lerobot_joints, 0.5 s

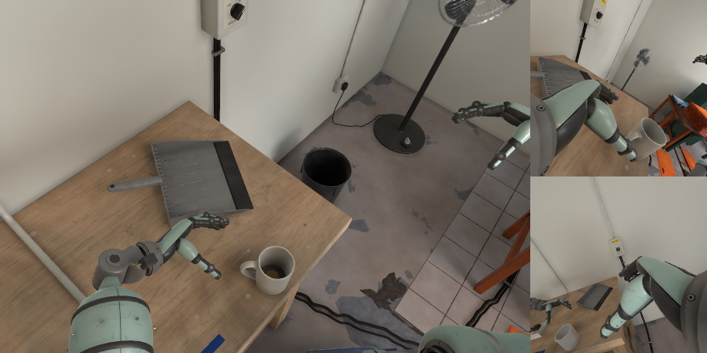R joints 61 32 -22 119 -98 75 -117, 475 -42 337, -19 82 -54, 93 34 18, 96, tips 15 -12 123, 21 106 124, 4 106 125, -13 107 122. L joints 100 108 -107 97 154 -66 -18, 360 464 126, -12 -86 -50, -99 14 0, 96, tips 15 12 123, 21 -106 124, 4 -106 125, -13 -107 122. Torso joints 366. Camera -12 474 889, 58 -13 -80, -8 -99 10
{"right_j1.pos": 61.3, "right_j2.pos": 31.6, "right_j3.pos": -21.7, "right_j4.pos": 118.5, "right_j5.pos": -97.5, "right_j6.pos": 74.8, "right_j7.pos": -116.8, "right_grip.pos": 100, "right_thumb_x.pos": 14.9, "right_thumb_y.pos": -12.0, "right_thumb_z.pos": 123.1, "right_index_x.pos": 21.1, "right_index_y.pos": 105.6, "right_index_z.pos": 124.2, "right_middle_x.pos": 3.9, "right_middle_y.pos": 106.3, "right_middle_z.pos": 125.3, "right_ring_x.pos": -12.6, "right_ring_y.pos": 106.7, "right_ring_z.pos": 121.6, "left_j1.pos": 99.8, "left_j2.pos": 108.1, "left_j3.pos": -106.8, "left_j4.pos": 96.6, "left_j5.pos": 154.4, "left_j6.pos": -66.4, "left_j7.pos": -17.7, "left_grip.pos": 100, "left_thumb_x.pos": 15.0, "left_thumb_y.pos": 12.0, "left_thumb_z.pos": 123.1, "left_index_x.pos": 21.1, "left_index_y.pos": -105.7, "left_index_z.pos": 124.2, "left_middle_x.pos": 4.0, "left_middle_y.pos": -106.2, "left_middle_z.pos": 125.3, "left_ring_x.pos": -12.5, "left_ring_y.pos": -106.9, "left_ring_z.pos": 121.5, "t1.pos": 366.1}

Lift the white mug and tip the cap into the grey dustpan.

{"right_j1.pos": 61.3, "right_j2.pos": 31.6, "right_j3.pos": -21.7, "right_j4.pos": 118.6, "right_j5.pos": -97.5, "right_j6.pos": 74.8, "right_j7.pos": -116.8, "right_grip.pos": 100, "right_thumb_x.pos": 14.9, "right_thumb_y.pos": -12.0, "right_thumb_z.pos": 123.1, "right_index_x.pos": 21.1, "right_index_y.pos": 105.6, "right_index_z.pos": 124.3, "right_middle_x.pos": 3.9, "right_middle_y.pos": 106.3, "right_middle_z.pos": 125.3, "right_ring_x.pos": -12.6, "right_ring_y.pos": 106.7, "right_ring_z.pos": 121.6, "left_j1.pos": 98.8, "left_j2.pos": 109.4, "left_j3.pos": -108.6, "left_j4.pos": 101.1, "left_j5.pos": 154.3, "left_j6.pos": -62.5, "left_j7.pos": -18.8, "left_grip.pos": 100, "left_thumb_x.pos": 15.0, "left_thumb_y.pos": 11.9, "left_thumb_z.pos": 123.1, "left_index_x.pos": 21.1, "left_index_y.pos": -105.6, "left_index_z.pos": 124.2, "left_middle_x.pos": 4.0, "left_middle_y.pos": -106.2, "left_middle_z.pos": 125.3, "left_ring_x.pos": -12.6, "left_ring_y.pos": -106.9, "left_ring_z.pos": 121.5, "t1.pos": 366.1}
